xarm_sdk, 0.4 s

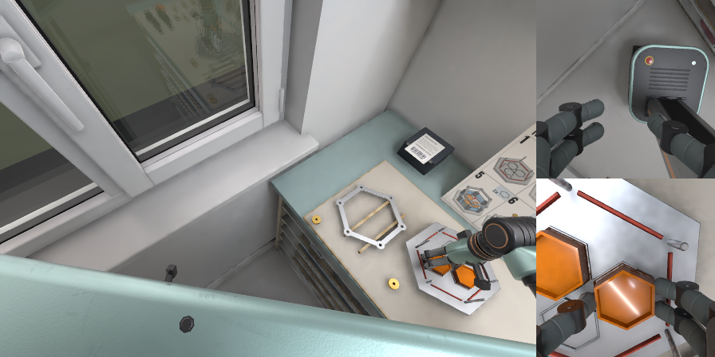R 346 -425 47, 1 1 -100, -15 99 1, 49, tips 0 -33 145, 12 32 147, -12 32 147. L 130 240 32, 0 0 -100, 0 -100 0, 38, tips 0 28 146, 12 -27 147, -12 -27 147. Base. Camera 117 9 751, 51 8 -86, 15 -99 0
right.set_servo_cartesian([345.9, -424.7, 46.8, 179.6, 0.5, -171.2])
right.set_gripper_position(327)
right.move_thumb(0.0, -33.5, 145.3)
right.move_index(11.5, 32.2, 146.5)
right.move_middle(-11.5, 32.2, 146.5)
left.set_servo_cartesian([130.4, 239.9, 32.0, -179.9, 0.0, 0.0])
left.set_gripper_position(258)
left.move_thumb(0.0, 28.5, 145.7)
left.move_index(11.5, -27.0, 146.6)
left.move_middle(-11.5, -27.0, 146.6)
base.move(0.0, 0.0, 0.0)

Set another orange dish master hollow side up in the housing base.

right.set_servo_cartesian([346.0, -425.4, 44.9, 179.6, 0.5, -171.2])
right.set_gripper_position(416)
right.move_thumb(0.0, -39.2, 145.3)
right.move_index(11.5, 37.9, 146.5)
right.move_middle(-11.5, 37.9, 146.5)
left.move_thumb(0.0, 28.2, 145.6)
left.move_index(11.5, -26.8, 147.0)
left.move_middle(-11.5, -26.8, 147.0)
base.move(-0.2, 0.0, 0.0)
